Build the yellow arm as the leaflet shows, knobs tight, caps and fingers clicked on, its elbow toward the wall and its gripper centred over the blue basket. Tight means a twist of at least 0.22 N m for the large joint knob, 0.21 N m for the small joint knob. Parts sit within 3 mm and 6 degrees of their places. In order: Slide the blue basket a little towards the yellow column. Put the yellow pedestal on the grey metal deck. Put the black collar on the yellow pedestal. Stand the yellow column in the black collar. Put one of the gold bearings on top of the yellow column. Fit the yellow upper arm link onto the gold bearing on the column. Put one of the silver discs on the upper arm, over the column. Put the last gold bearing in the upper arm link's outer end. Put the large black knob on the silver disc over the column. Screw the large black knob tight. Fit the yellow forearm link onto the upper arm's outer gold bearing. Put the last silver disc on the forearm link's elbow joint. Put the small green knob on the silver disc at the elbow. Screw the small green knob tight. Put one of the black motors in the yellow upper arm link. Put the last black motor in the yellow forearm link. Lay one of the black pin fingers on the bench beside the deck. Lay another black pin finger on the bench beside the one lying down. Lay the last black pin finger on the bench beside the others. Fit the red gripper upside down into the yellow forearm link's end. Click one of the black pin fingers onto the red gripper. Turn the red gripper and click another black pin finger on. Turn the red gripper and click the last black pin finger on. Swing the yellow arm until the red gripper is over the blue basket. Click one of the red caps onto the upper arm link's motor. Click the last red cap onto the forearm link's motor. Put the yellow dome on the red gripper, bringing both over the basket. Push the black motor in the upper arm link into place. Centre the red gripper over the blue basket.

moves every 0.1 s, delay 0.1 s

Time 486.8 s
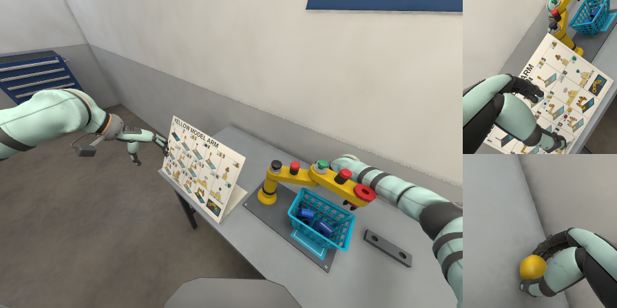C544 R607655370500600500503500600036t513515605i520563605m505564605e613581279 L443584331499600500416500445064t513499604i520422606m505422606e373549266 E502540

Rt500503500i500498500m500498500
Rt501516497i499491499m500490498
Rt502530491i498485497m500485496
Rt503534487i498483495m499483494
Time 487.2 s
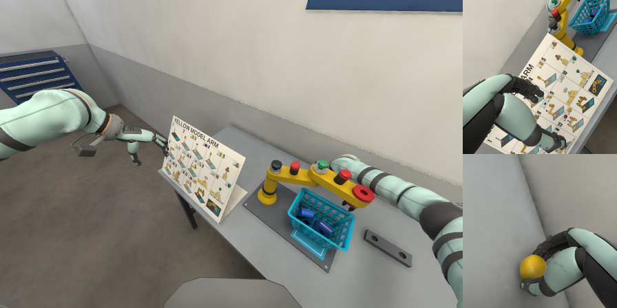C544 R607655370500600500503500600033t513516605i520561605m505563605e613581279 L443584331499600500416500445064t513499604i520422606m505422606e373549266 E502540

R500490498
R500478499t503534487i498482495m500482494
R499465499500499500500t503532488e511479498
R499455499500497500500t503531488i498483495m500483494e513473497
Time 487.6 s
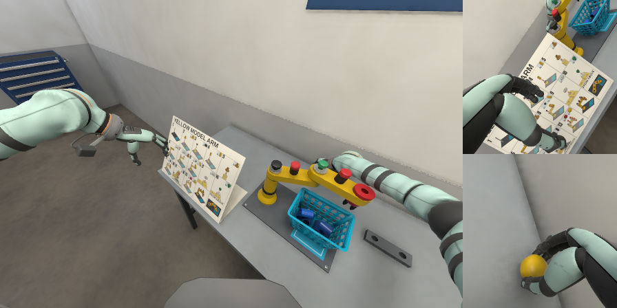C544 R607649369500600500503500600032t513518604i520561605m505563605e615579278 L443584331499600500416500445064t513499604i520422606m505422606e373549266 E502540

R500450498500494500500t502529490i498485496m499484495
R500447498500491500500t502526492i498486497m499486496
R500446499500490501500t502523493i498487497m500487496
R500446498500488501500t502522494i498488497m500488496
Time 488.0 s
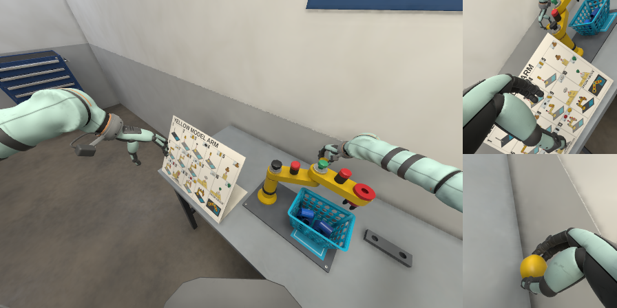C544 R607630369501600501495499600032t513517604i520561605m505563605e621567276 L443583331500600500416500445064t513499604i520422606m505422606e373549266 E502540

R499446495500487500500t501521494i498489497
R498446491500486500500
R497448484499485501500t502522494
R496451476499485501500t502525493i499487497m500487496
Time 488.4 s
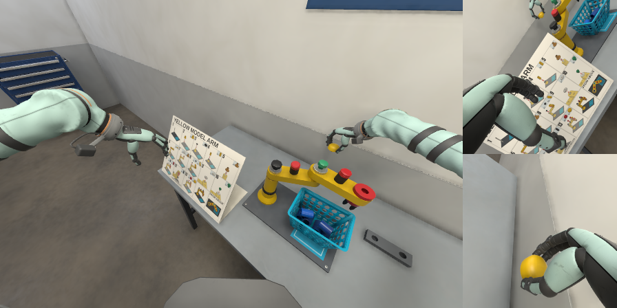C544 R606604367501600501473499596032t513517604i520561605m504562605e624557272 L443583331500600500416500445064t513499604i520422606m505422606e373549266 E502540

R495457468500484501500t502527492i499486497m500486496
R493463462500484501500t502528491
R492469457500484501500t502527491
R492474453499484501500t502526492
